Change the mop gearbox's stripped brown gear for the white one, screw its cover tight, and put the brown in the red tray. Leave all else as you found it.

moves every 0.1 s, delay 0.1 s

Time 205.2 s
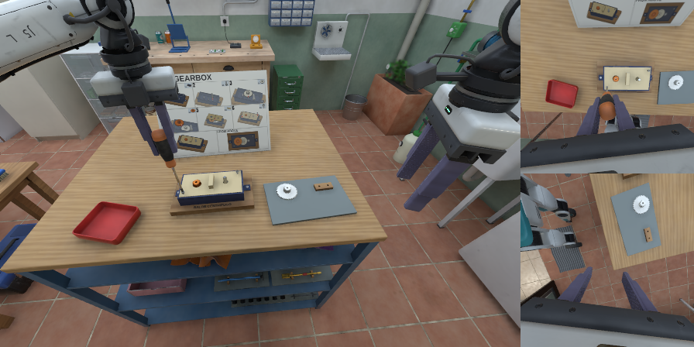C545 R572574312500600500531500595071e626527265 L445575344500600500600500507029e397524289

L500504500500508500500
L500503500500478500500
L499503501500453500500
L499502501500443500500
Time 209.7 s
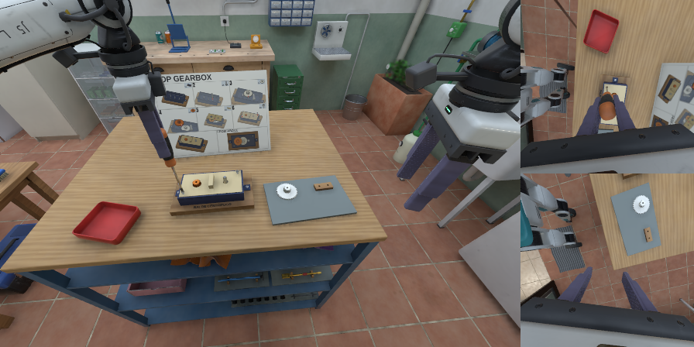C545 R572574312500600500531500595071e626527264 L444575344500600500486500599029e396522288

L501500501500558500500
L501500501500558500500
L501500500500558500500
L502500500500558500500e500501500
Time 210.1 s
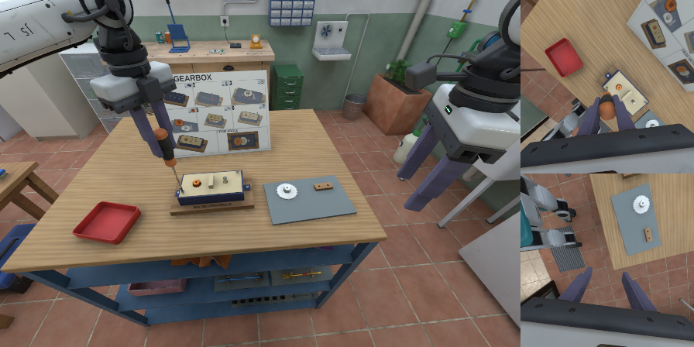C545 R572574312500600500531500595071e626527264 L445575344500600500568500573029e397524289

L502500499500558500500
L501500499500553500500
L500502500500533500500
L500504500500507500500
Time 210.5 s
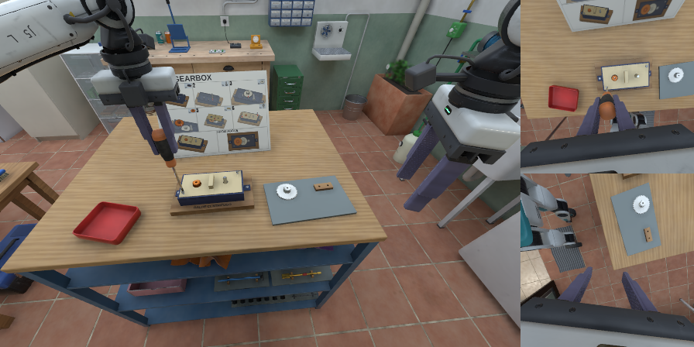C545 R572574312500600500531500595071e626527264 L445575344500600500600500501029e397525289

L500503500500478500500
L500503501500455500500
L499502501500446500500e499496498
L499502501500444500500
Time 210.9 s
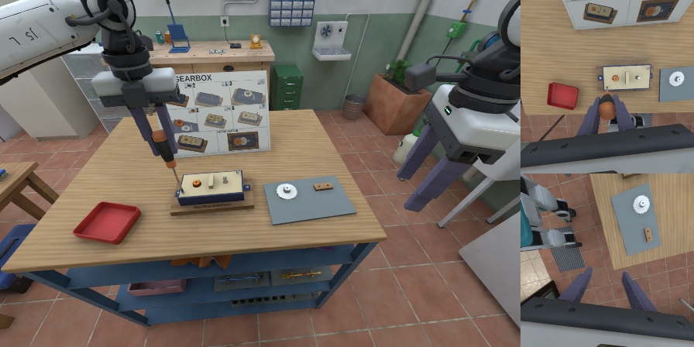C545 R572574312500600500531500595071e626527265 L445575344500600500591500541029e397524289

L499502500500443500500
L499502500500443500500
L499502500501444500500
L499503500501444500500e497497497
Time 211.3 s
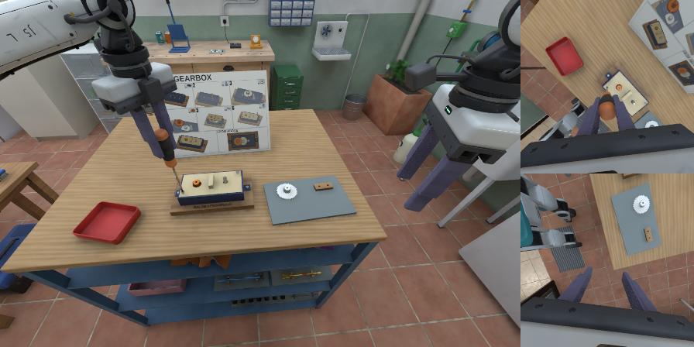C545 R572574312500600500531500595071e626527265 L445575344500600500529500596029e397523288

L499503500500443500500
L499503500500443500500
L499503499500443500500
L499503499501443500500e498494497
